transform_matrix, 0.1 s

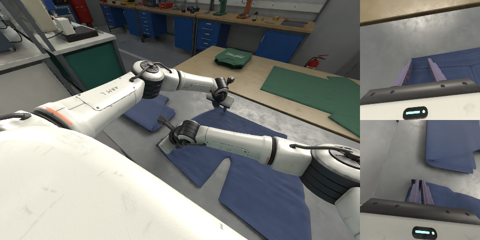R 353 272 19, 7 57 -82, 99 -11 1, 8. L 725 107 28, 53 -6 -85, -12 -99 0, 54. Base. Head 31 49. Camera 136 40 532, 56 34 -75, 51 -86 0
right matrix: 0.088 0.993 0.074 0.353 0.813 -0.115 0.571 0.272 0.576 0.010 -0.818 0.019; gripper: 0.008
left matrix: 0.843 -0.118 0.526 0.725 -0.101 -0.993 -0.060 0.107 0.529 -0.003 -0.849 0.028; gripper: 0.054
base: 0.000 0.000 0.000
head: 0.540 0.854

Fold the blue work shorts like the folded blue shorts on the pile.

right matrix: 0.091 0.993 0.070 0.352 0.816 -0.114 0.566 0.271 0.570 0.006 -0.821 0.015; gripper: 0.005
left matrix: 0.842 -0.117 0.526 0.725 -0.101 -0.993 -0.060 0.107 0.529 -0.002 -0.848 0.022
